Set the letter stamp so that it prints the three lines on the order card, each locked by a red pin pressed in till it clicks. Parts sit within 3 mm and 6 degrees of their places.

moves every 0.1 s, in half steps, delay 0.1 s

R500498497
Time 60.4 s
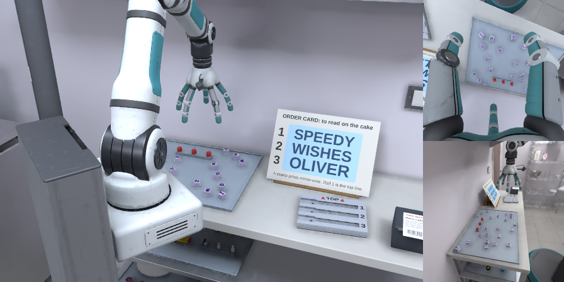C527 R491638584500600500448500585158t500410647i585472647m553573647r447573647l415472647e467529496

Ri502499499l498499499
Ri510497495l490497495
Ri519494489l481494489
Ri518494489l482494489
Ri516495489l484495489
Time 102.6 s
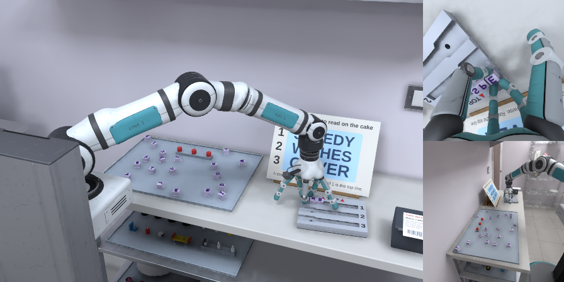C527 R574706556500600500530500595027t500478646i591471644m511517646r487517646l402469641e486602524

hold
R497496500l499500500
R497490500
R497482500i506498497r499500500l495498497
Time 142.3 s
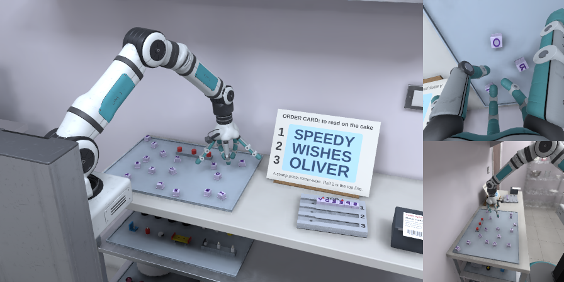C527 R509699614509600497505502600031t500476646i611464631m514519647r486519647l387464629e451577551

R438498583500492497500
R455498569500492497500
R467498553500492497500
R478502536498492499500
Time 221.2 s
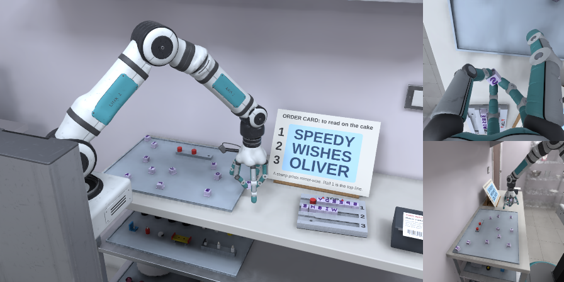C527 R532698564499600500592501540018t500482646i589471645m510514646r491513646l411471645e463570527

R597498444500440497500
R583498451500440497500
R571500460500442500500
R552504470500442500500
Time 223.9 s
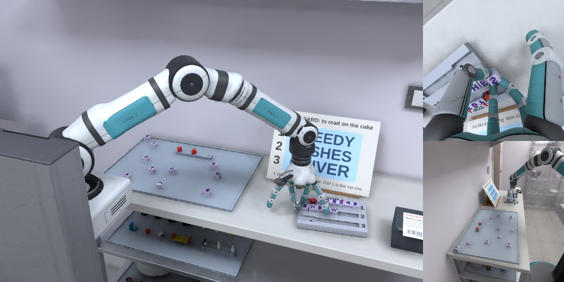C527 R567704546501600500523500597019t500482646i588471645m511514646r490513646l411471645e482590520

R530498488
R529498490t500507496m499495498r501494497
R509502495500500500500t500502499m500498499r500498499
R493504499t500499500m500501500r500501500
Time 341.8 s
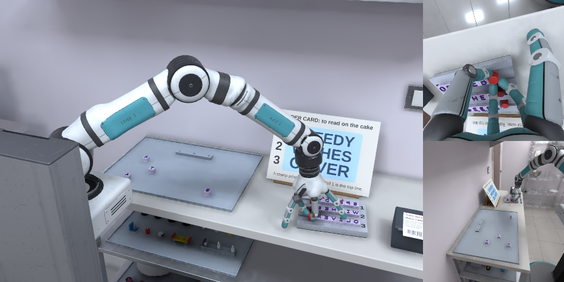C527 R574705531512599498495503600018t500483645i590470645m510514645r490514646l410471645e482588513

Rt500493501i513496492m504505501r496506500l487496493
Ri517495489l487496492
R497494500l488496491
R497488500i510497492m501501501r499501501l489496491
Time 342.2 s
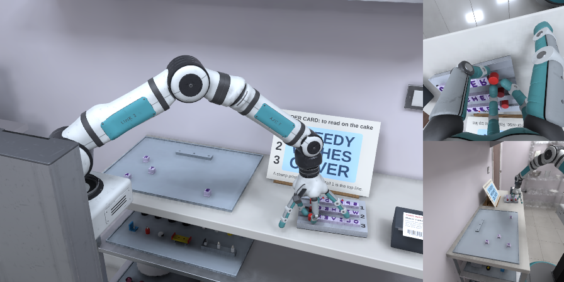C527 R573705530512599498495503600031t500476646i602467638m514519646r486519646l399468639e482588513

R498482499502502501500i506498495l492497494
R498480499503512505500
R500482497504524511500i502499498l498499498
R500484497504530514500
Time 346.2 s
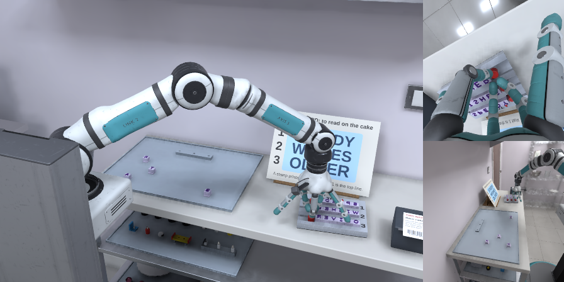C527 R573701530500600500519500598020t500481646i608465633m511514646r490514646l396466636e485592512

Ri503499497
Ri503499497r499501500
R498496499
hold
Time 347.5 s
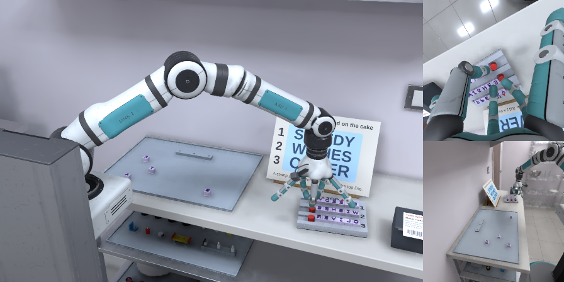C527 R572687528500600500519500598032t500476646i611464631m515520647r486519647l388463629e481584511

R465460461
R471478472
R483490483
hold
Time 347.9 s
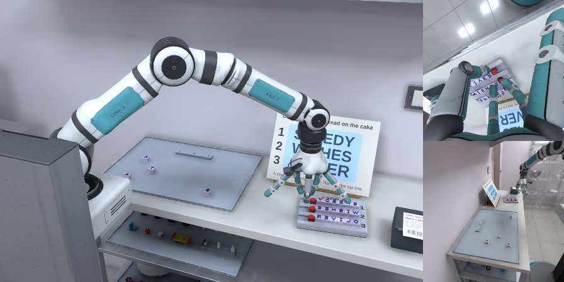C527 R565680521500600500519500598032t500476646i611464631m515520647r486519647l388463629e474574507

hold
hold
hold
hold
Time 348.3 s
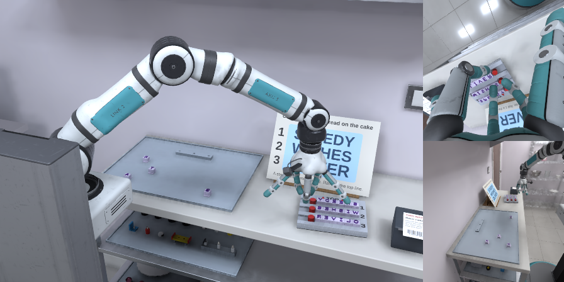C527 R565680521500600500519500598032t500476646i611464631m515520647r486519647l388463629e474574507

hold
hold
hold
hold
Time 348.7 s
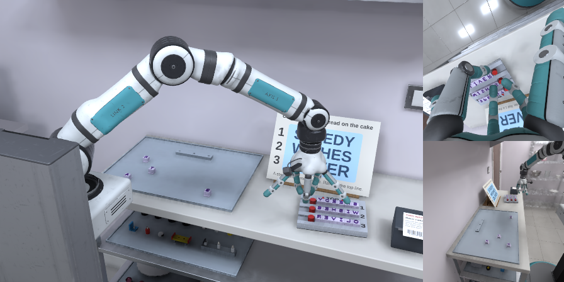C527 R565680521500600500519500598032t500476646i611464631m515520647r486519647l388463629e474574507

hold
hold
hold
hold
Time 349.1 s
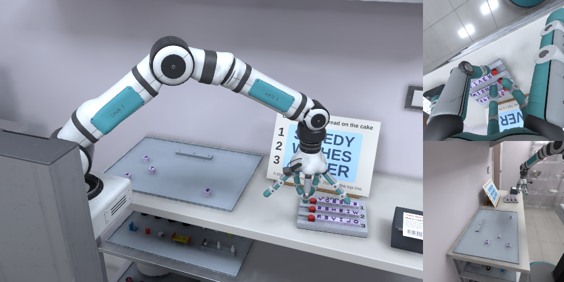C527 R565680521500600500519500598032t500476646i611464631m515520647r486519647l388463629e474574507

done
